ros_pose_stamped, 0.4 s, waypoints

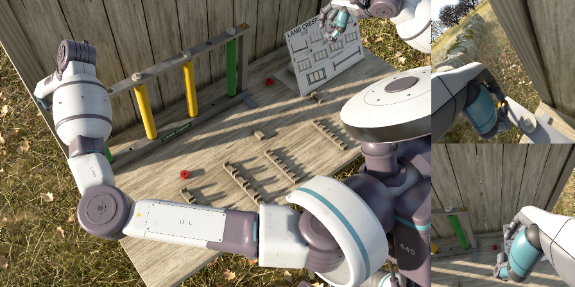R 639 -359 432, 20 42 -89, 91 -42 0, 20, tips 24 30 133, 25 87 136, 9 54 93. L 888 517 394, 0 0 -100, -50 -87 0, 9, tips 24 -36 133, 27 -74 135, 9 -56 79. Base. Camera -106 581 1326, 51 -32 -80, -57 -82 -4
right_pose: {position: {x: 0.6391, y: -0.3591, z: 0.4319}, orientation: {x: -0.820, y: -0.520, z: -0.202, w: 0.129}}
right_gripper: {position: 0.0199}
right_thumb: {thumb_x: 0.0242, thumb_y: 0.0300, thumb_z: 0.1333}
right_index: {index_x: 0.0250, index_y: 0.0867, index_z: 0.1356}
right_middle: {middle_x: 0.0088, middle_y: 0.0540, middle_z: 0.0929}
left_pose: {position: {x: 0.8876, y: 0.5168, z: 0.3940}, orientation: {x: -0.966, y: 0.257, z: 0.000, w: 0.000}}
left_gripper: {position: 0.0086}
left_thumb: {thumb_x: 0.0239, thumb_y: -0.0361, thumb_z: 0.1335}
left_index: {index_x: 0.0266, index_y: -0.0744, index_z: 0.1355}
left_middle: {middle_x: 0.0089, middle_y: -0.0556, middle_z: 0.0790}
base: {forward: 0.0000, left: 0.0000, turn_left: 0.000}

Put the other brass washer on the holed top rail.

right_pose: {position: {x: 0.6391, y: -0.3590, z: 0.4318}, orientation: {x: -0.819, y: -0.521, z: -0.202, w: 0.129}}
right_gripper: {position: 0.0205}
right_thumb: {thumb_x: 0.0239, thumb_y: 0.0291, thumb_z: 0.1336}
right_index: {index_x: 0.0247, index_y: 0.0867, index_z: 0.1355}
right_middle: {middle_x: 0.0088, middle_y: 0.0540, middle_z: 0.0930}
left_pose: {position: {x: 0.8901, y: 0.5148, z: 0.3900}, orientation: {x: -0.966, y: 0.257, z: 0.000, w: 0.001}}
left_gripper: {position: 0.0000}
left_thumb: {thumb_x: 0.0243, thumb_y: -0.0429, thumb_z: 0.1304}
left_index: {index_x: 0.0278, index_y: -0.0675, index_z: 0.1323}
left_middle: {middle_x: 0.0090, middle_y: -0.0549, middle_z: 0.0795}
